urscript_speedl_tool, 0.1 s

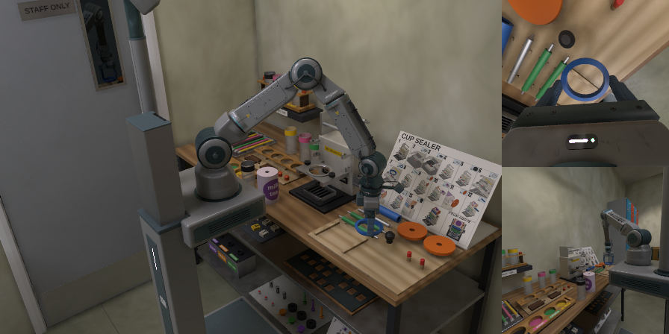R 337 922 1330, 0 100 -1, -15 -1 -99, 91. Base. Camera 1785, -3 46 89, 100 7 0

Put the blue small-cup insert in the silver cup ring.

speedl(in_tool([-0.129, -0.219, -0.082, 0.00, 0.00, 0.00]), a=5)
rq_move(56)
set_base([0.000, 0.000, 0.00])
